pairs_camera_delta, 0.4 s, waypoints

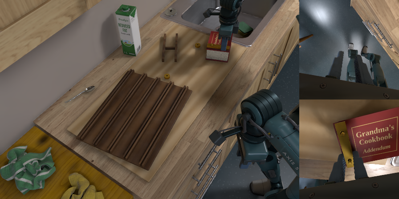R 309 -224 1192, 8 64 76, 29 -75 60, 17. L 237 151 732, 7 64 76, 1 -76 64, 24. Base. Camera 878, -8 -64 -76

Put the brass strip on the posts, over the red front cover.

R: position x=+0 y=+2 z=+2 rotation rx=+0.0 ry=+0.0 rz=+0.0 grip=+23 | L: position x=+0 y=+0 z=+0 | base forward=+0 left=+0 turn_left=+0.0
